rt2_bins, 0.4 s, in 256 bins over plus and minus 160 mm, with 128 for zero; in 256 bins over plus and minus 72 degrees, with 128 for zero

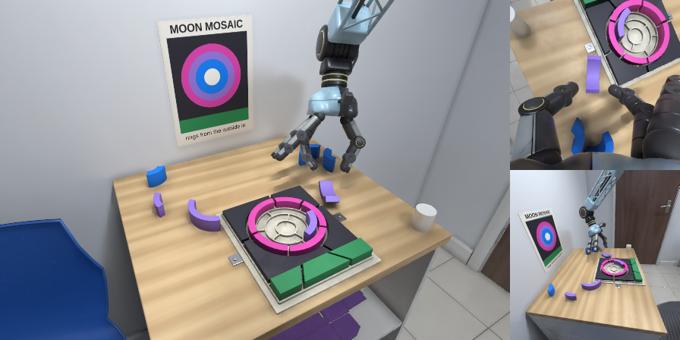R 713 -147 77, -45 21 -87, 29 95 8, 53, tips 0 -42 176, 30 121 160, 0 35 177, -30 124 157. Base. Camera 161 209 470, 80 -25 -55, -30 -95 -1

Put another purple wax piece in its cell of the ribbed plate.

0 128 128 126 128 128 128 169 128 128 129 128 131 126 128 133 129 128 132 125 128 128 128
